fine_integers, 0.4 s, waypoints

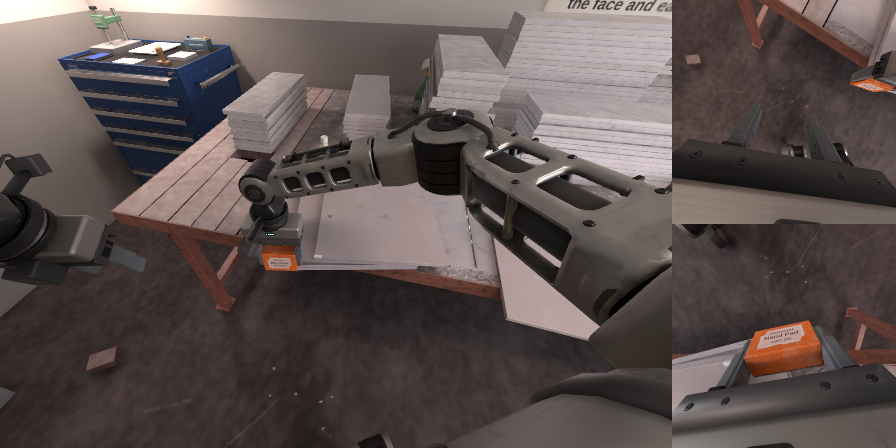R 480 -4 849, -3 1 -100, 33 94 0, 74. L 426 230 1000, 33 -9 -94, -26 -97 0, 55. Base. Head -17 46. Camera 117 -21 1319, 66 -21 -72, -29 -96 0
47990,-434,84914,-5234,-30688,-61,7357,42607,23011,99996,30221,-3939,5346,5531,0,0,0,-2989,8067

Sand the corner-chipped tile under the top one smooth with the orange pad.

48090,-222,85023,-5252,-30807,-41,7152,42582,22809,100068,30241,-3954,5350,5531,-11,11,-2,-2962,8056
